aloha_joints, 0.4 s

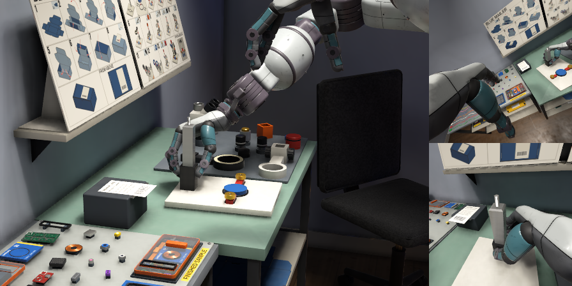R joints 122 26 -118 89 42 -25 114, 864 77 68, 2 57 -82, 100 -2 2, 33, tips 22 30 153, 29 83 154, 6 83 154. L joints 95 87 -35 123 85 -86 35, 567 444 426, 0 0 -100, -100 0 0, 119, tips 22 14 152, 30 -130 154, 6 -130 154. Torso joints 411. Base. Camera 436 1715 662, 21 -93 -30, -98 -22 1
[1.662, 1.527, -0.605, 2.152, 1.485, -1.506, 0.608, 1.00, 0.022, 0.014, 0.152, 0.030, -0.130, 0.154, 0.006, -0.130, 0.154, 2.128, 0.453, -2.065, 1.546, 0.733, -0.433, 1.991, 0.27, 0.022, 0.030, 0.153, 0.029, 0.083, 0.154, 0.006, 0.083, 0.154, 0.411, 0.000, 0.000, 0.000]

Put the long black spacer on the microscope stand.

[1.662, 1.528, -0.605, 2.153, 1.485, -1.506, 0.608, 1.00, 0.022, 0.014, 0.152, 0.030, -0.130, 0.154, 0.006, -0.130, 0.154, 2.129, 0.455, -2.063, 1.550, 0.732, -0.438, 1.992, 0.29, 0.022, 0.029, 0.153, 0.029, 0.084, 0.154, 0.006, 0.084, 0.154, 0.412, 0.000, 0.000, 0.000]
